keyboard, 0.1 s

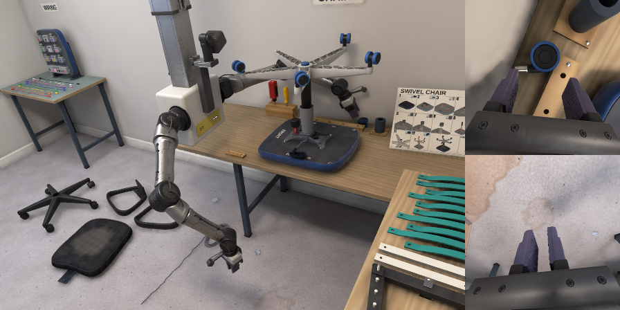R -169 1245 1080, -1 100 0, -62 -1 78, 18. L 565 914 1795, 47 87 -16, -33 0 -94, 65. Base. Camera 1640, -7 52 85, 99 14 0

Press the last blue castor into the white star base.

L> d8 f2 s3 e1
